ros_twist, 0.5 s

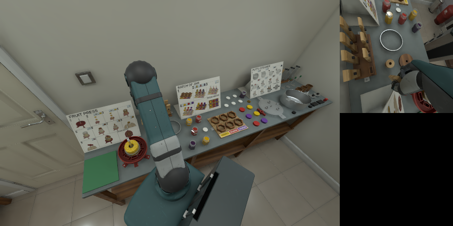R 526 -251 181, 59 4 -81, -81 -3 -59, 0, tips 19 53 118, 23 54 76, 5 54 80. Base. Head -53 49. Camera -13 111 902, 40 -53 -75, -80 -60 0

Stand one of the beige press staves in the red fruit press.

twist: {linear: {x: -0.153, y: 0.218, z: 0.080}, angular: {x: 0.08, y: 0.05, z: 1.35}}
gripper: {position: 0.000}
thumb: {thumb_x: 0.000, thumb_y: 0.000, thumb_z: 0.000}
index: {index_x: 0.000, index_y: 0.000, index_z: 0.000}
middle: {middle_x: 0.000, middle_y: 0.000, middle_z: 0.000}
cmd_vel: {linear: {x: 0.000, y: 0.000}, angular: {z: 0.000}}
head: {pan: 0.00, tilt: 0.00}
